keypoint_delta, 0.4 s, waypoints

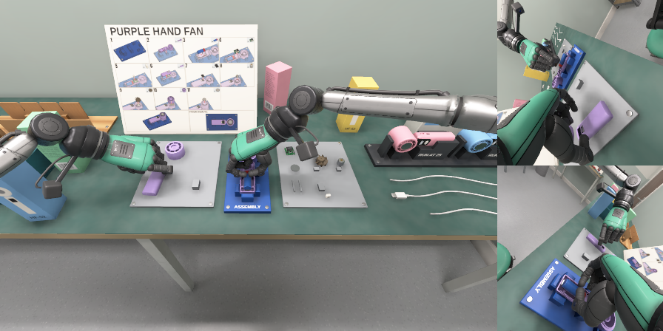R -4 405 324, -3 100 0, -100 -3 -5, 0, tips 18 38 105, 19 54 107, 6 43 73, -10 40 66, -21 39 59. L -237 428 355, 7 92 39, -100 4 8, 28, tips 16 -17 107, 16 -77 107, 6 -43 74, -10 -40 66, -21 -39 59. Base. Head 0 39. Camera 451, 0 75 66, 100 0 0

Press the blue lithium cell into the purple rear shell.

R500509502500501497500501497t500500501i500502501m500500500r500500501l500500499 L501500499498498503498499503t500499500i500500500m500500500r500500500l500500500 B500500500
